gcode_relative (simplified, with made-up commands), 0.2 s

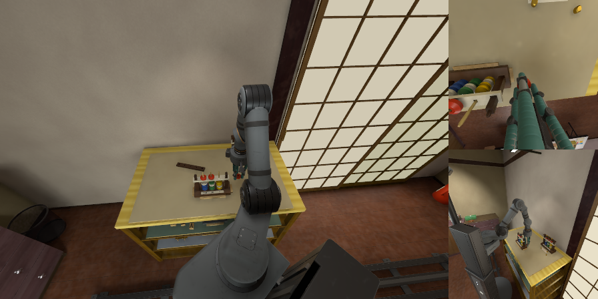R 371 -304 121, 1 0 -100, 4 -100 0, 32. Base. Camera 2 116 866, 54 -46 -70, -65 -76 0

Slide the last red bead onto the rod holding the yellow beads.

G91 G1 X1.3 Y2.7 Z42.6 A0.0 B0.0 C0.0 S1.0
